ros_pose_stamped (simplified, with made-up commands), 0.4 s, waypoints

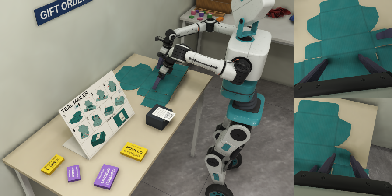R 622 -144 41, 26 4 -97, -1 -100 -4, 62. L 559 40 18, 36 -1 -93, -3 -100 0, 128. Base. Camera -18 1540 1135, 32 -72 -62, -91 -41 0
right_pose: {position: {x: 0.6220, y: -0.1444, z: 0.0410}, orientation: {x: -0.991, y: 0.007, z: -0.130, w: 0.020}}
right_gripper: {position: 0.0616}
left_pose: {position: {x: 0.5588, y: 0.0397, z: 0.0181}, orientation: {x: 0.983, y: -0.013, z: 0.181, w: 0.002}}
left_gripper: {position: 0.1277}
base: {forward: 0.0000, left: 0.0000, turn_left: 0.000}

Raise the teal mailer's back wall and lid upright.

right_pose: {position: {x: 0.6221, y: -0.1312, z: 0.0497}, orientation: {x: -0.991, y: -0.002, z: -0.128, w: 0.035}}
right_gripper: {position: 0.0600}
left_pose: {position: {x: 0.5570, y: 0.0390, z: 0.0053}, orientation: {x: 0.985, y: -0.018, z: 0.171, w: 0.002}}
left_gripper: {position: 0.1280}
base: {forward: 0.0000, left: 0.0000, turn_left: -0.001}
